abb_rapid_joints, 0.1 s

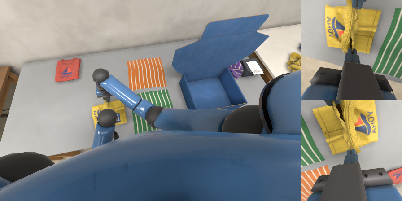R joints -44 30 77 10 -102 -134, 447 187 897, -5 17 -98, 0 98 17, 2. L joints -25 -23 138 -16 -105 20, 313 173 897, 26 18 -95, 3 -98 -18, 4. Torso joints 692. Base. Camera 88 -12 1594, 39 -8 -92, -20 -98 0
T_ROB_R: MoveAbsJ [-43.8,29.6,77.4,9.6,-102.1,-134.2], vmax, fine, tool0;
T_ROB_R: g_MoveTo 1.9;
T_ROB_L: MoveAbsJ [-25.2,-23.3,138.4,-16.4,-105.2,20.0], vmax, fine, tool0;
T_ROB_L: g_MoveTo 3.9;
Set_torso [692.2];
Set_base [0.0,0.0,0.0];

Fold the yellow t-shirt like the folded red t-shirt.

T_ROB_R: MoveAbsJ [-43.0,28.5,78.5,10.5,-101.5,-134.9], vmax, fine, tool0;
T_ROB_R: g_MoveTo 2.9;
T_ROB_L: MoveAbsJ [-27.3,-22.8,137.3,-17.8,-105.7,21.5], vmax, fine, tool0;
T_ROB_L: g_MoveTo 4.3;
Set_base [0.0,-0.2,0.0];
